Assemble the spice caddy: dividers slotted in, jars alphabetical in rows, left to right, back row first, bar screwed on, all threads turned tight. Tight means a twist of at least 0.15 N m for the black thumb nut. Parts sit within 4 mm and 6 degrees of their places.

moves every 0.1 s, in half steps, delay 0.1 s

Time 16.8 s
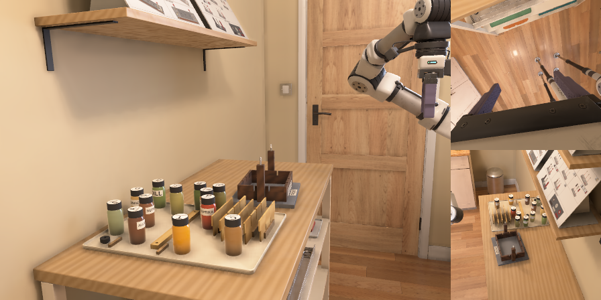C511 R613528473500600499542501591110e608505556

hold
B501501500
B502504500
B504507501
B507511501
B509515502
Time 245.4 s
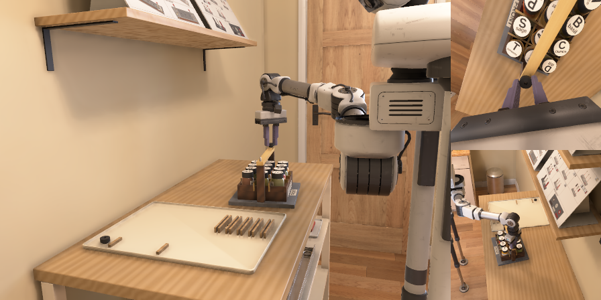C511 R538567605499600501405500470024e585525529

R503502497497616500500
R503502497497616500500
R503502497499616498500
R503502497497616497500
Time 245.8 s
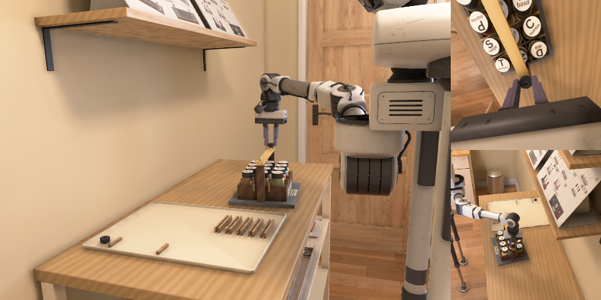C511 R538567605500600501414499551024e585523528

R503502497497616500500
R500502497499616498500
R502502499499616498500
R500502497497616500500
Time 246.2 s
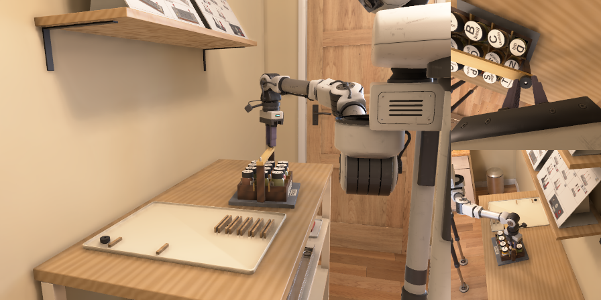C511 R538567605500600501480499598024e584522528

R502502499497616500500
R502502499497608500500
R502502499497568500500
R502502499499526498500
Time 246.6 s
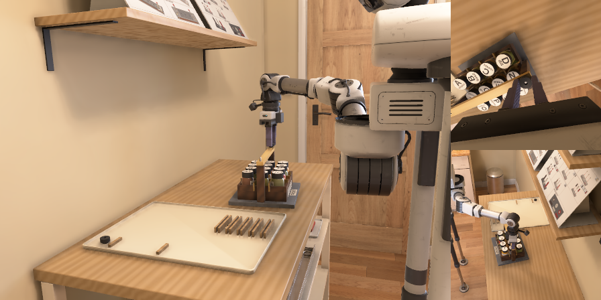C511 R538567605500600501555500583024e584520527

hold
hold
R502502499500500500510
R502502499500500500509
hold
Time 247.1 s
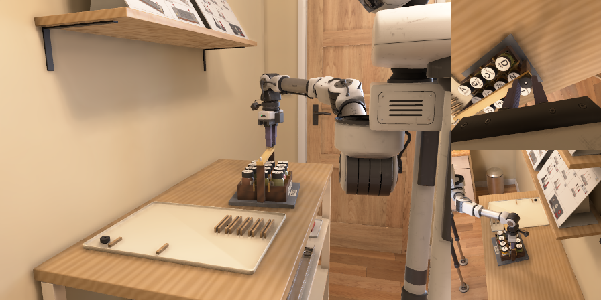C511 R538567605500600500559500581024e584519527

hold
R500500500499492498500
R500500500500452500500
R498500501500410500500
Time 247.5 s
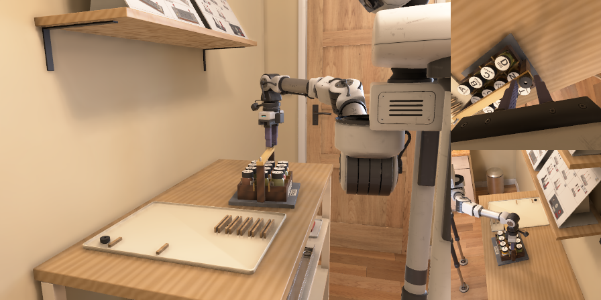C511 R539568605500600500558500582034e583519527

R500500500500390500500
R499500498500386500500
R500500500501386502500
R500500500501386502500
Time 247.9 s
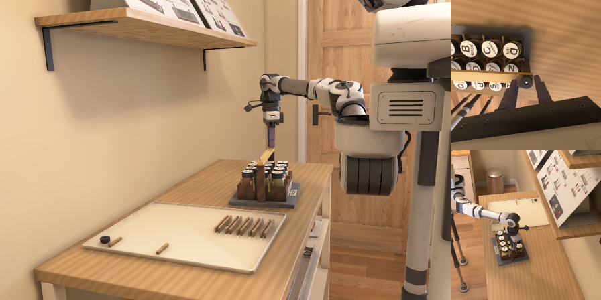C511 R538568605501600500489500599033e584521528

R501500502500386500500
R500500500500384500500
R500500500500384500500
R500500500500386500500
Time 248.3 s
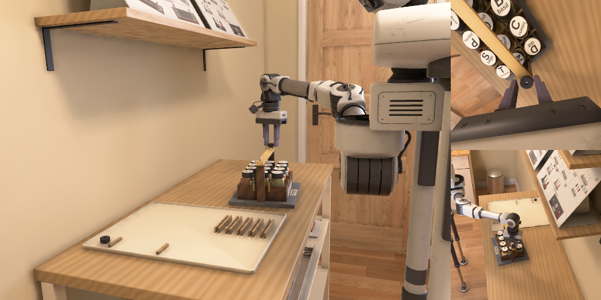C511 R538568605500600500419500558033e584523528

R498500501500386500500
R500500500500386500500
R500500500501386502500
R500500500501386502500
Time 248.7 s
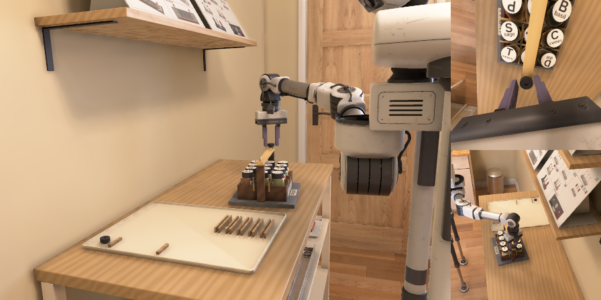C511 R538568605501600500402501479033e584525529

R500500500500386500500
R500500500500384500500
R500500500500384500500
R500500500500386500500
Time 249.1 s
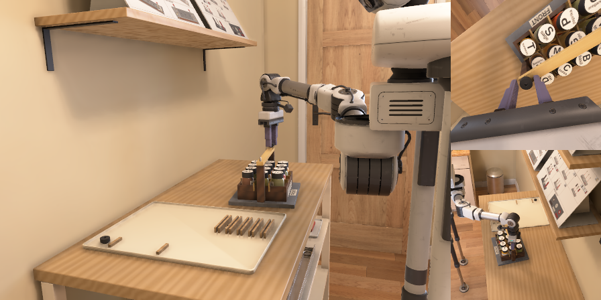C511 R538568605500600500450501413033e585526529

R497500500500386500500
R500500500498386501500
R500500500498386501500
R500500500501386502500
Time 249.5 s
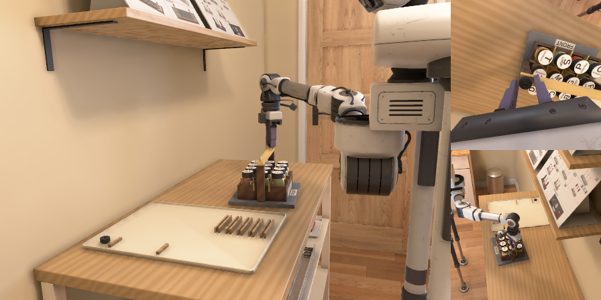C511 R538568605500600500530500405033e585527529

R500500500501386502500
R501500502500392500500
R500500500500430500500
hold
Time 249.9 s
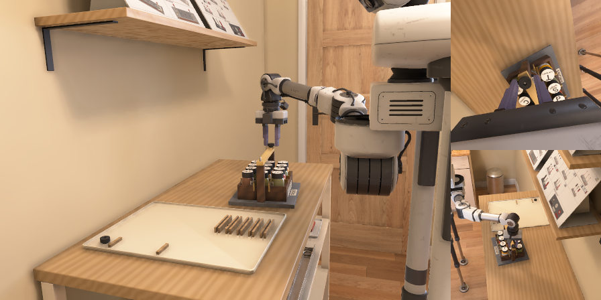C511 R538568605500600500590500457033e585528530

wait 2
R500500500500500500467
hold
R500500500
hold
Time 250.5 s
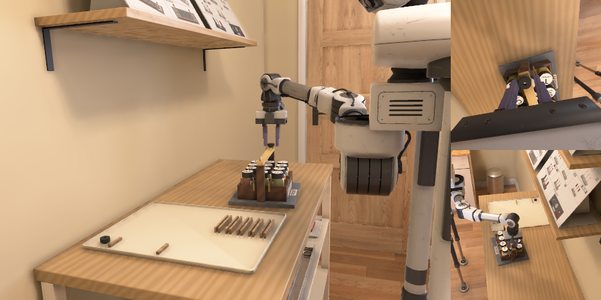C511 R539568605500600500595500468033e585528530

hold
hold
R502500499499508498500
R502500499499546498500
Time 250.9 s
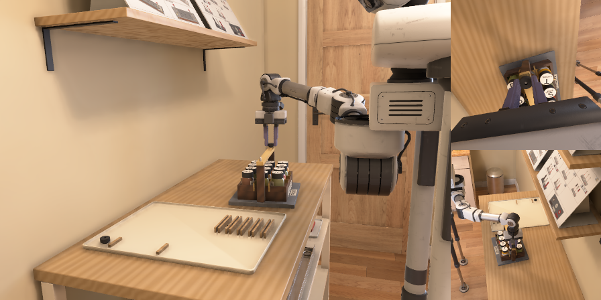C511 R538568605499600500595501467023e585528530

R502500499500588500500
R503500500500610500500
R503500500499616498500
R503500500499616498500
